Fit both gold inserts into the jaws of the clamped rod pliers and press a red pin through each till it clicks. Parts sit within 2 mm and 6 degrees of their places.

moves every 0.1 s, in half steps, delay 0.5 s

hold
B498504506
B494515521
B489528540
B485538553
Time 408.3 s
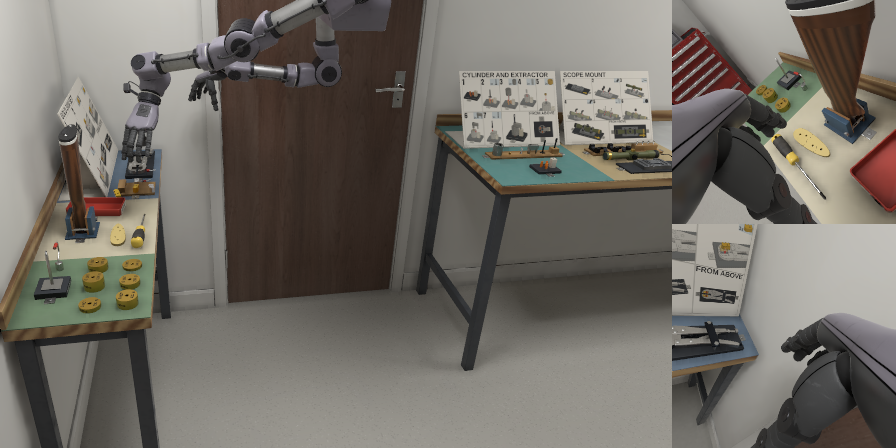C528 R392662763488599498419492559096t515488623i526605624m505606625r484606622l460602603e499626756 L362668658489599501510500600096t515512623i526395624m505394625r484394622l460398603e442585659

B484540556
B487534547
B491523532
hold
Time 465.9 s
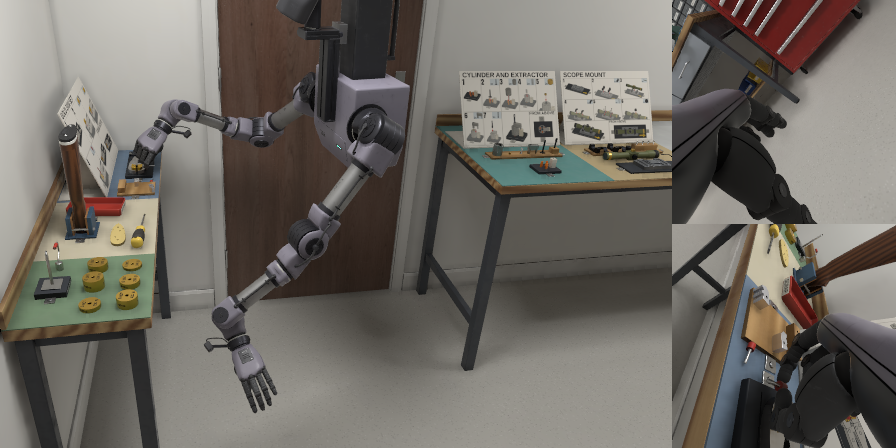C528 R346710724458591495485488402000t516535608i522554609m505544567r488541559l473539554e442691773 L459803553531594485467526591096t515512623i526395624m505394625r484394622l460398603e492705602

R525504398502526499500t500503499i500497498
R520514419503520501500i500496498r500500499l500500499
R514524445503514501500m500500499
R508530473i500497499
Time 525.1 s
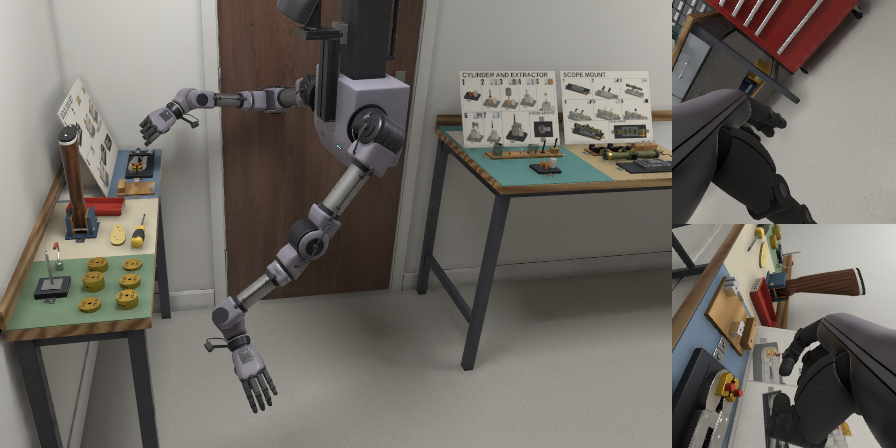C528 R346691735430571490496483402009t516529608i522563610m505544574r489540566l473538559e451666799 L460803552531594485467526591096t515512623i526395624m505394625r484394622l460398603e492705602

hold
hold
hold
hold
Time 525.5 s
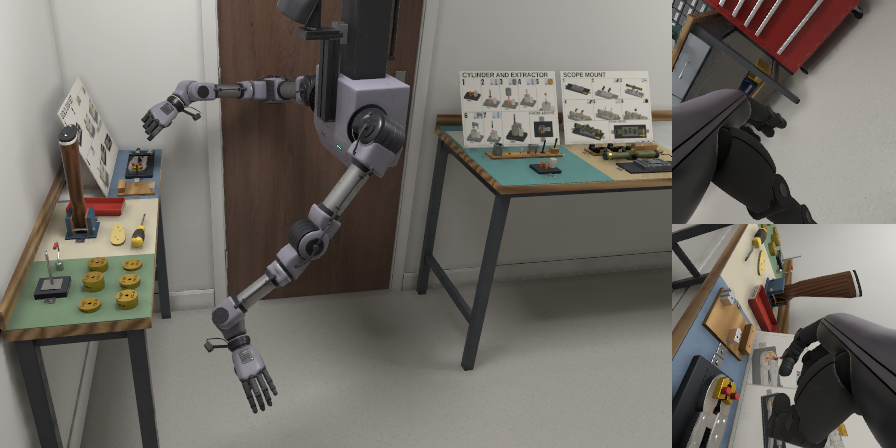C528 R348688736434574490496484401009t516529608i522563610m505544574r489540566l473538559e451659802 L460803552531594485467526591096t515512623i526395624m505394625r484394622l460398603e492705602

hold
hold
hold
hold
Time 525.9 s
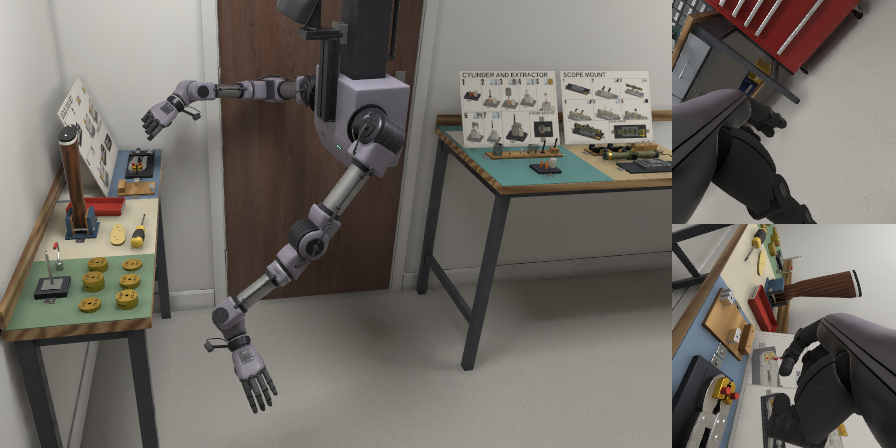C528 R348688736434574490496483401009t516529608i522563610m505544574r489540566l473538559e451659802 L460803552531594485467526591096t515512623i526395624m505394625r484394622l460398603e492705602

hold
hold
hold
hold
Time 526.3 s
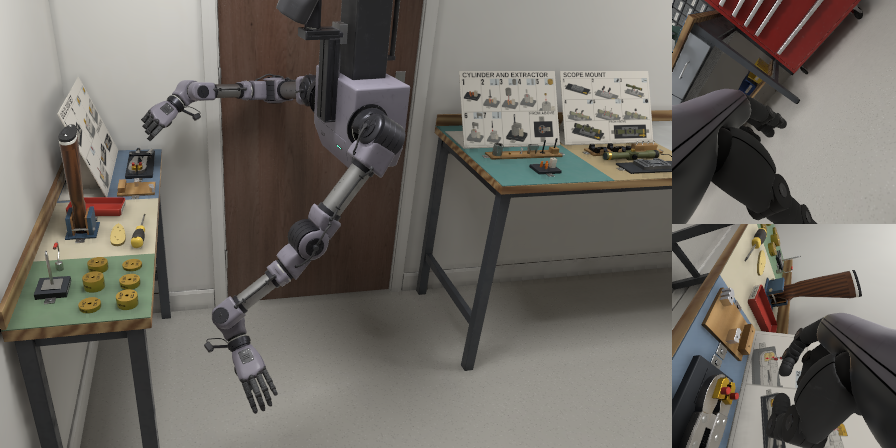C528 R348688736434574490496483401009t516529608i522563610m505544574r489540566l473538559e451659802 L460803552531594485467526591096t515512623i526395624m505394625r484394622l460398603e492705602

done
